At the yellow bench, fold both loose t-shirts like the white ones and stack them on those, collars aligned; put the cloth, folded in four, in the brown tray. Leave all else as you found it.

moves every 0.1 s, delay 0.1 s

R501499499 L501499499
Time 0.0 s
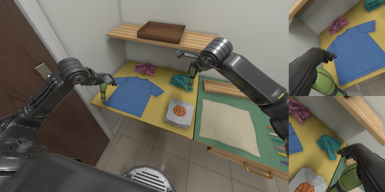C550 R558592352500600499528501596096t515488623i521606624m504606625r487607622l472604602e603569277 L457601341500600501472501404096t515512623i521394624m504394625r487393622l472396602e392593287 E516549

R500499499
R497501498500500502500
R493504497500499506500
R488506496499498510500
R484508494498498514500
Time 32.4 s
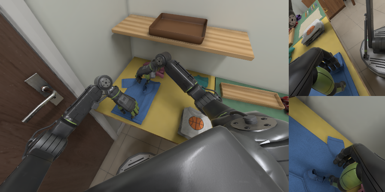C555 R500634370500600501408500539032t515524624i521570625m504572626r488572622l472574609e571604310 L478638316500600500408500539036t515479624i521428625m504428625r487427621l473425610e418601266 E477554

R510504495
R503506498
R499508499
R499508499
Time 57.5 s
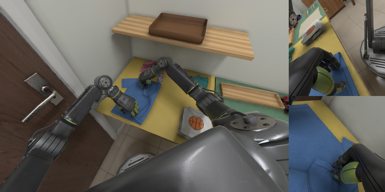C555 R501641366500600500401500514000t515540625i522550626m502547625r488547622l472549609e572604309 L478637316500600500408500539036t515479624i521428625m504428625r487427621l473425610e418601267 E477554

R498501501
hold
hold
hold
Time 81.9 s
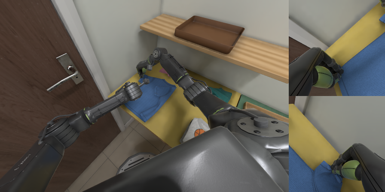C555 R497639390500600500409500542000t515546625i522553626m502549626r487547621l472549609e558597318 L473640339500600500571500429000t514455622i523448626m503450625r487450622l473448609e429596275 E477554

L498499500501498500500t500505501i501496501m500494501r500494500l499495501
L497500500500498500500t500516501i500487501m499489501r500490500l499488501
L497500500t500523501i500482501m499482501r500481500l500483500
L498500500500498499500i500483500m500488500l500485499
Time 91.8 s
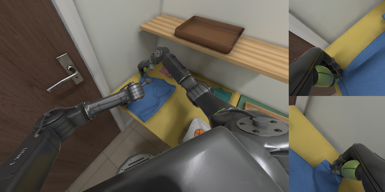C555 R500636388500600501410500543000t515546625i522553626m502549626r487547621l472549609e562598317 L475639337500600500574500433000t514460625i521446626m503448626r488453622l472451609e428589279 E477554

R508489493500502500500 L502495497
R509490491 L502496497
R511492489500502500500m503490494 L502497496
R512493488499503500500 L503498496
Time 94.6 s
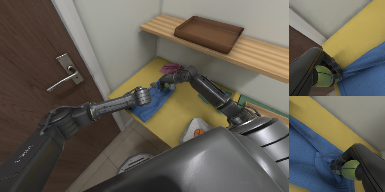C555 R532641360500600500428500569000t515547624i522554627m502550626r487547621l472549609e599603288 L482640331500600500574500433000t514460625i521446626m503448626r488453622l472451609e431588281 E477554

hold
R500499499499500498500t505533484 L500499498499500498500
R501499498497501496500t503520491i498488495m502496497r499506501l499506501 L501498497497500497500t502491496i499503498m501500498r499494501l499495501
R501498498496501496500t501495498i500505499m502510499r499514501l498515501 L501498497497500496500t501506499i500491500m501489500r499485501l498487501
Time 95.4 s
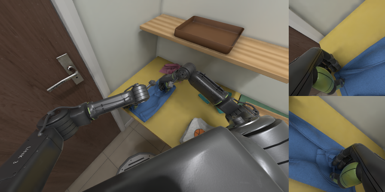C555 R534641359508599493429510570024t515529624i521568626m503566625r487568622l472570610e597602291 L483640330508599493574489434028t515475624i521432625m504431625r487431622l471430610e430588280 E477554

R501498497496501496500i500501500m501504500 L501498498497500496500t500501500
R501498498497500497500r500503500 L501498498497500496500l500499500e497494502
R501499498497500497500 L501498498497500496500
R501498498496501496500 L501498498496499496500e497494502
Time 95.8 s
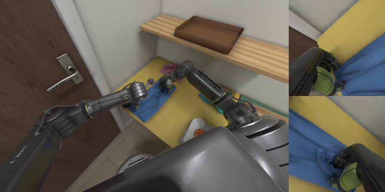C555 R535641358513598487431518570035t515522624i521572625m504572625r488571622l472573609e596601294 L484640329514598488573482434034t515478624i521428625m504429625r488428621l473426609e429587281 E477554

R501498497496501496500 L501499497496499496500
R501498498 Le498495502
hold
hold
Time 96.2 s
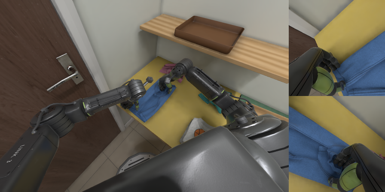C555 R535640358517597483432524569035t515522624i521571625m504572625r487572622l472573609e595601296 L485639329518597484573476436034t515478624i521428625m504429625r488428621l472426609e428585282 E477554

L500499499
hold
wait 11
R501499495500505500500 L499496498
R503499491500509500500 L498494498
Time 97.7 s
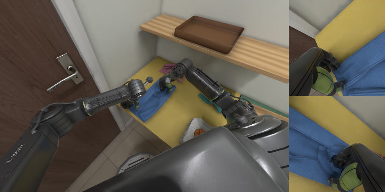C555 R535640358516597483433524570035t515522624i521571625m504572625r487572622l472573609e595601296 L485639329518597484573476436034t515478624i521428625m504429625r488428621l472426609e428585282 E477554

R504499489500510500500 L498493497
R504499490500511499500 L498492497e498492503
R504499490500511500500 L499492498e496488504
R503499490500510500500 L499493498500501500500e498489504
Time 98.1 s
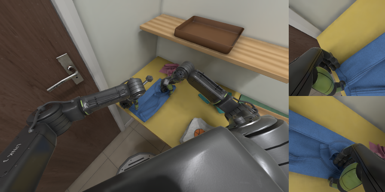C555 R537640354514597480445524580035t515522624i521571625m504572625r487572622l472573609e597601293 L484636328518597484573476436034t515478624i521428625m504429625r488428621l472426609e426583282 E477554

R504499490 L498492495502505501500e495491502
R503499491 L498491494504508503500
R503499490500500500500 L498492493505509505500
R504498491 L498492493505510505500
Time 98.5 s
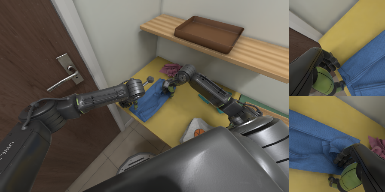C555 R539640350512597479451524584035t515522624i521571625m504572625r487572622l472573609e599601289 L484633327513598487568481429034t515478624i521428625m504429625r488428621l472426609e424579283 E477554

R504499491 L498491493505510504500
R503499491 L498491494505509504500
L498495496503505503500
L499498498501502501500
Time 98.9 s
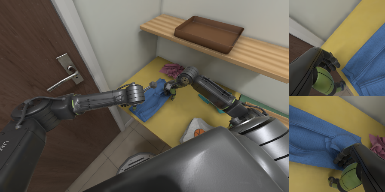C555 R540640346512597479451524584035t515522624i521571625m504572625r487572622l472573609e602600287 L482630325505600493558491419034t515478624i521428625m504429625r488428621l472426609e422576284 E477554

hold
hold
R501494497 L498495494502504501500
R501489495 L496492489504509502500
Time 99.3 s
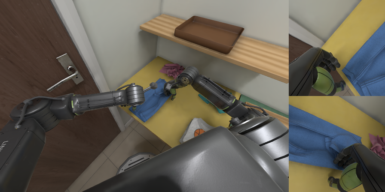C555 R540640346512597479451524584035t515522624i521571625m504572625r487572622l472573609e602600286 L482630324505600493557492418034t515478624i521428625m504429625r488428621l472426609e421576283 E477554

R501487494 L495490487505512503500
R502487493501501500500 L494491486505512502500
R504487489503505501500 L493491482503512501500
R506487484506509502500 L491492477501513501500e479489493
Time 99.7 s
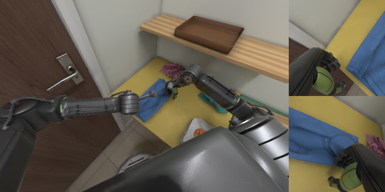C555 R541635344511597480452523585035t515522624i521571625m504572625r487572622l472573609e604598286 L480626319500600500542500409034t515478624i521428625m504429625r488428621l472426609e416573282 E477554

R506487481507511503500 L490492474500514500500
R506487481507511503500 L490492473500514500500
R506488481507511502500 L490492474500514500500
R506488481507512502500 L491492475499514499500
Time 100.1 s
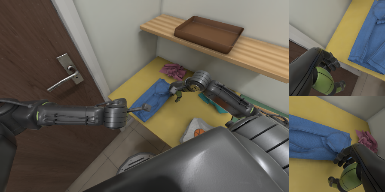C555 R544630337505599490466511593035t515522624i521571625m504572625r487572622l472573609e610596277 L476623308500600501521501402034t515478624i521428625m504429625r488428621l472426609e406569278 E477554

R506489482507511503500 L490492475499514500500
R506490485506509502500 L490493476500513500500
R503494491503505501500 L494496485500508500500
R500498497501502500500 L498498495
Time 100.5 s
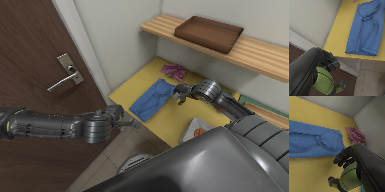C555 R547626330500600499480501598035t515522624i521571625m504572625r487572622l472573609e612598266 L472620298500600500502500400034t515478624i521428625m504429625r488428621l472426609e396566272 E477554

hold
hold
hold
hold
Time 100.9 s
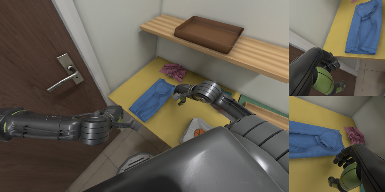C555 R547626330500600499481501598035t515522624i521571625m504572625r487572622l472573609e612599264 L472620298500600500501500400034t515478624i521428625m504429625r488428621l472426609e395566271 E477554

B499501497
B494504488
B488507475
B483511463
B478516452
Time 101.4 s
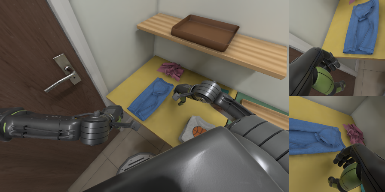C555 R547626329500600499481501598035t515522624i521571625m504572625r487572622l472573609e612599263 L472620297500600500501500400034t515478624i521428625m504429625r488428621l472426609e395565269 E477554

B473519443
B470521435
B468523429
R500499500 B467524426
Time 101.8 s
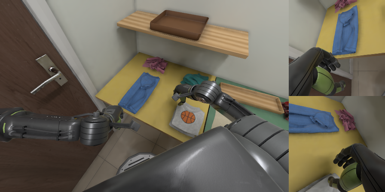C555 R546626330500600499481501598035t515522624i521571625m504572625r487572622l472573609e612599264 L472620297500600500501500400034t515478624i521428625m504429625r488428621l472426609e395565270 E477554

B466525425
B467524427
B468523431
B471520437
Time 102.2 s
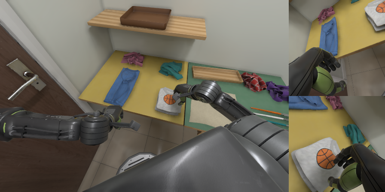C555 R546626330500600499481501598035t515522624i521571625m504572625r487572622l472573609e611599265 L472620298500600500501500400034t515478624i521428625m504429625r488428621l472426609e395566271 E477554

B475518444
B480514455
B484511466
B490507478
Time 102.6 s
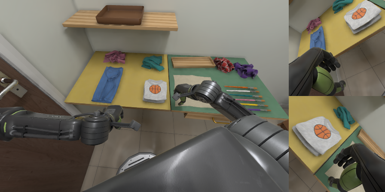C555 R547625331500600500481500598035t515522624i521571625m504572625r487572622l472573609e612599265 L472620298500600500501500400034t515478624i521428625m504429625r488428621l472426609e395566272 E477554

hold
hold
hold
hold
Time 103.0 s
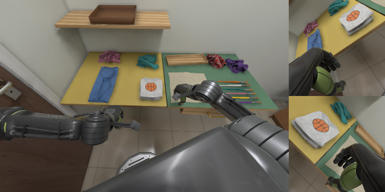C555 R547626330500600499481501598035t515522624i521571625m504572625r487572622l472573609e612599265 L472620298500600500501500400034t515478624i521428625m504429625r488428621l472426609e395566272 E477554

hold
hold
E507497
E529487
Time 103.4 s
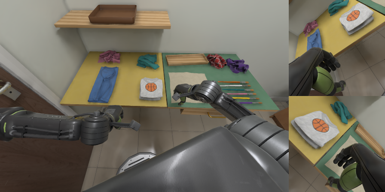C555 R547626330500600499481501598035t515522624i521571625m504572625r487572622l472573609e612599265 L472620298500600500501500400034t515478624i521428625m504429625r488428621l472426609e395566271 E477554

E557473
E578463
E578463
E556474
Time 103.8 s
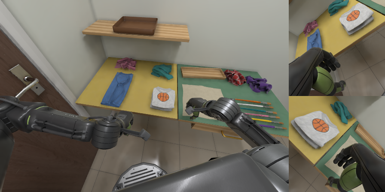C550 R565628318500600499501501600035t515522624i521571625m504572625r487572622l472573609e616601241 L486622301500600500481500402034t515478624i521428625m504429625r488428621l472426609e405567289 E488549

hold
hold
hold
hold
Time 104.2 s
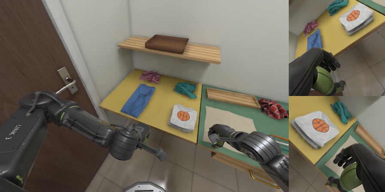C544 R581630303500600499520501598035t515522624i521571625m504572625r487572622l472573609e617603218 L500624301500600500463500407034t515478624i521428625m504429625r488428621l472426609e419569305 E499544

hold
hold
R484498507501499501500 L497500516500501499500
R470497515502497502500 L495501533501501498500
R464497519502497502500 L493502540501501498500
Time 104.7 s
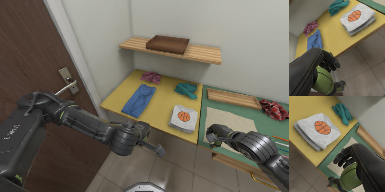C544 R577629305499600500519500598035t515522624i521571625m504572625r487572622l472573609e616604220 L499624306501600500462500407034t515478624i521428625m504429625r488428621l472426609e417569306 E500544

R464498518502497503500 L494502540501501498500e485492495
R465497517502497503500 L495501539501501498500
R466497516502497503500 L495501538501501498500
R465497516502497502500 L494501538501501497500
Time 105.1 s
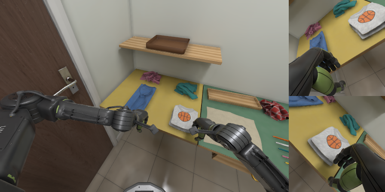C544 R562628313495600503514498599035t515522624i521571625m504572625r487572622l472573609e611612236 L498625324503600501460502408034t515478624i521428625m504429625r488428621l472426609e410566302 E500544

R465497517502497502500 L494502538501501497500
R465497517502497503500 L494501537501502498500e497496499
R465498516502497503500 L494501536501502498500e499496500
R466500516502498502500 L490502527501503498500e494498497
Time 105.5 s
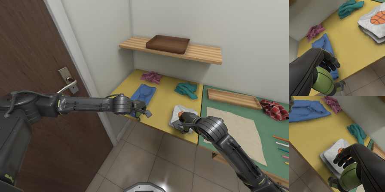C544 R546628321491599505510496599035t515522624i521571625m504572625r487572622l472573609e600619249 L496626341506600502458504409034t515478624i521428625m504429625r488428621l472426609e408566301 E500544

R468503517501499502500 L485504515501505498500e487499493
R469504517501499502500 L481505511500507498500e486498492
R469505517501498501500 L481505511499507498500e488497493
R469505518501498501500 L482505511500507498500e490497494
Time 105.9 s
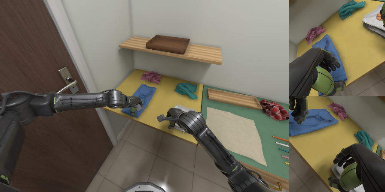C544 R532630329489599506508495600035t515522624i521571625m504572625r487572622l472573609e588622259 L489629349509600501451505413034t515478624i521428625m504429625r488428621l472426609e404565299 E500544

R469505517 L483505511500507498500
R469504517501499501500 L483504511499507498500
R469504518501499502500 L482504512499507498500
R469504517501499502500 L482505511500507498500
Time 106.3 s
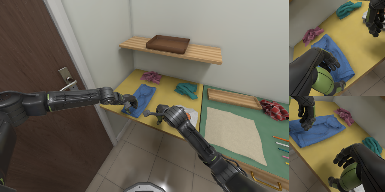C544 R519632337487599507505494600035t515522624i521571625m504572625r487572622l472573609e577623267 L482631354512599498442506419034t515478624i521428625m504429625r488428621l472426609e400563296 E500544

R469505517501498501500 L483505511500507498500
R469504517502498501500e484491519 L483505511499507498500
R470505517e487489520 L483505511499507498500
R470505517501499502500e481491516 L483504512500507498500
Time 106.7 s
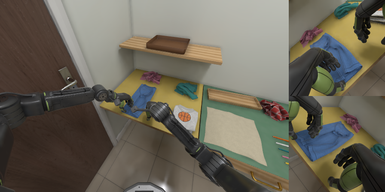C544 R505635346486599508503493600035t515522624i521571625m504572625r487572622l472573609e567622274 L474634360515599495434507425034t515478624i521428625m504429625r488428621l472426609e399564295 E500544

R469504517 L483505511500507498500
R470504517501499502500 L483504511500507498500
R472505516501498502500 L485505510500507499500
R483507509501499501500 L492508505500504499500
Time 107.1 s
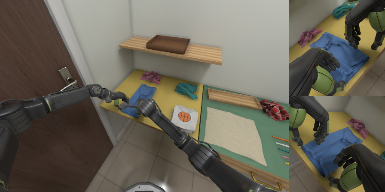C544 R491638354483598508502492600035t515522624i521571625m504572625r487572622l472573609e558618280 L467636365518598493427509433034t515478624i521428625m504429625r488428621l472426609e399570293 E500544

R496510502 L498510500
R501512499 L501511499
R502511499 L501510499
R501506499 L501506499
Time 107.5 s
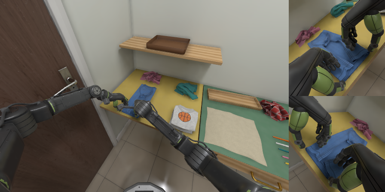C544 R488643355483598508501492600035t515522624i521571625m504572625r487572622l472573609e554618280 L465641366519598492425509435034t515478624i521428625m504429625r488428621l472426609e400575293 E500544

hold
hold
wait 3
R502499500 L502499499
R503499500 L502498499
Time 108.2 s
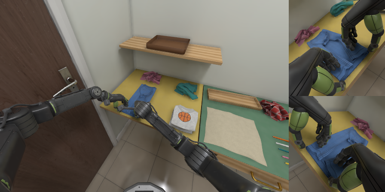C544 R488644355483598509501491600035t515522624i521571625m504572625r487572622l472573609e554619280 L465643366519598493425509434034t515478624i521428625m504429625r488428621l472426609e400576293 E500544

L502498499
hold
hold
hold
Le502510499
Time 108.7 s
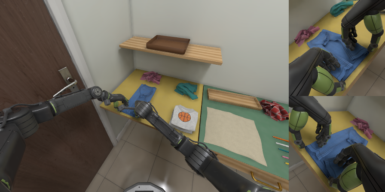C544 R488644356483598509501491600035t515522624i521571625m504572625r487572622l472573609e554619280 L466642366518598493425509434034t515478624i521428625m504429625r488428621l472426609e401576294 E500544

Le502519495
Le503522494
Le505521495
Le506521494
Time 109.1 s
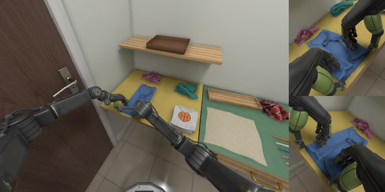C544 R488644356483598509501491600035t515522624i521571625m504572625r487572622l472573609e554619280 L466642366519598493425509434034t515478624i521428625m504429625r488428621l472426609e401582291 E500544

L501499499e507521494
Le509521495
Le511521495
Le512521495
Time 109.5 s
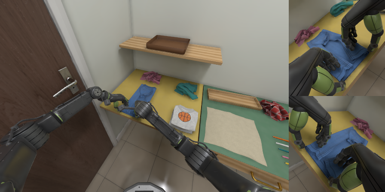C544 R488644356483598509501491600035t515522624i521571625m504572625r487572622l472573609e554619280 L466642366519598493425509434034t515478624i521428625m504429625r488428621l472426609e404591289 E500544

Le513520495
Le516520496
Le518519496
Le519518497
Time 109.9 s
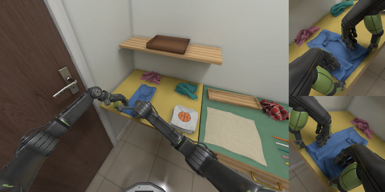C544 R488644356483598509501492600035t515522624i521571625m504572625r487572622l472573609e554619280 L466642366519598493425509434034t515478624i521428625m504429625r488428621l472426609e409601286 E500544

Le520517497
Le520515498
hold
hold
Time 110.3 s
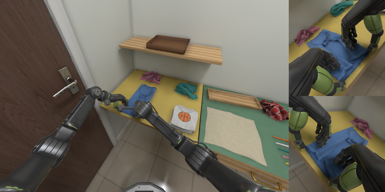C544 R488644356483598509501492600035t515522624i521571625m504572625r487572622l472573609e554619280 L466642366519598493425509434034t515478624i521428625m504429625r488428621l472426609e417608284 E500544

L501499499
hold
hold
R500502499 L501501499
R500505499 L502504500
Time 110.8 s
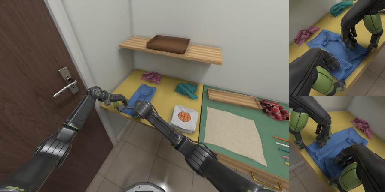C544 R488644356483598509501491600035t515522624i521571625m504572625r487572622l472573609e554619280 L466643366518598493425509434034t515478624i521428625m504429625r488428621l472426609e418609284 E500544

R500506499 L502506500
R500505499 L502505500
R500503498
L501500499
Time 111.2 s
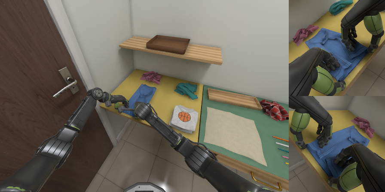C544 R488647356483598509501491600035t515522624i521571625m504572625r487572622l472573609e554619279 L466645366519598493425509434034t515478624i521428625m504429625r488428621l472426609e419609284 E500544

R501499499
hold
hold
R501501499 L501501499
R501504499 L501504499
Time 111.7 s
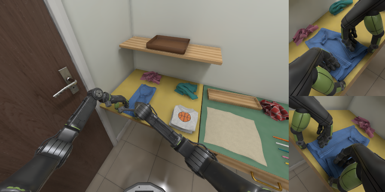C544 R488647355483598509501491600035t515522624i521571625m504572625r487572622l472573609e554619279 L466646366518598493425509434034t515478624i521428625m504429625r488428621l472426609e419609284 E500544

hold
hold
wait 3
R501500499
R501501499
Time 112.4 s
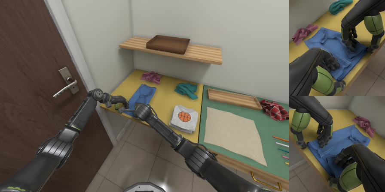C544 R488648355483598509501491600035t515522624i521571625m504572625r487572622l472573609e554620278 L466647367519598493425509434034t515478624i521428625m504429625r488428621l472426609e419609284 E500544

hold
Rm499499500
Lm500499500
Rr501501500
hold
R500501499m500500501
hold
R501501499
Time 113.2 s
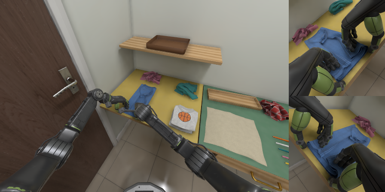C544 R488649356483598509501491600035t515522624i521571625m504571625r488572622l472573609e554620278 L466647367518598493425509434035t515478624i521428625m504428625r488428621l472426609e419609284 E500544

Rr499500500
hold
Rm501500500
hold
L501500499
L501501499
Rt499501500
Rm500501501 Lm500500501
hold
Rm499501501
Rr500499500
R500501500t500504500i500495500m500495500r500495500l500495500 L501501499t500495500i500505500m500505500r500504500l500505500
hold
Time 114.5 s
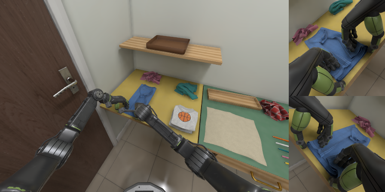C544 R488649356483598509501491600034t515523624i521571625m504571625r487572622l472573609e554620279 L466647367519598493425510434034t515478624i521429625m504429625r488428621l472426609e419610284 E500544

R501502501t500504500i500495500m500495500r500495500l500495500 L502501500i500505500m500505500r500504500l500505500
R501502501t500504500i500494500m500495500r500495500l501494500 L502501500t500496500i500505500m500505500r500504500l500505500
R501502501m500495500r500495500l501494500 L502502500t500496500i500505500m500505500r500504501l500505500
Rt500503500i500494500r500495500l500494500 L502502500i500505500m500505500r500504501l500505500
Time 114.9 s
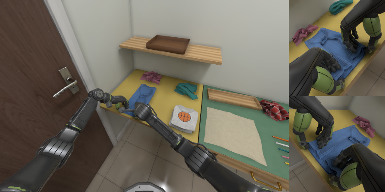C544 R488649357483598509501491600022t515528624i521564626m504565625r487566622l472566610e554620279 L467647367519598493425510434022t515472624i521435625m504435625r488434621l472433609e420609284 E500544

R501502500t500504500i500494500m500496500r500495500l500494500 L501502500t500496500i500505500m500505500r500504500l500506500
R500502501i500494499m500496500r500495500l500494500 L501502500t500496500i500505500m500505500r500505500l500506500
R500502501t500504500i500494499r500495500l500494500 L501502500t500496500i500505500m500505500r500505500l500506500
R501502500t500504500i500494500m500496501r500495500l500494500 L501502500t500496500i500506500m500504500r500505500l500506500
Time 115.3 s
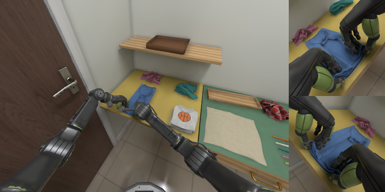C544 R488649358483598509501491600012t515532624i521557625m504560624r487560622l472558610e553619280 L468647368519598493425510434012t515468624i521441626m504440625r488439622l472440609e420609285 E500544

R501502500t500504500r500495500l500494500 L501502499t500496500i500506500m500504500r500505500l500506500
R501503501t500504500i500495500m500496501r500495500l500494500 L501502499t499495500i500506500m500504501r500505500l500506500
Rt500505500i500494499m500496500r500494500l500495499 L501502499t499495500i500507499m500504500r500505500l501506500
Rt500505500i500494499m500496501r500494500 L501503499t499495500i500507498m500505500r500506500
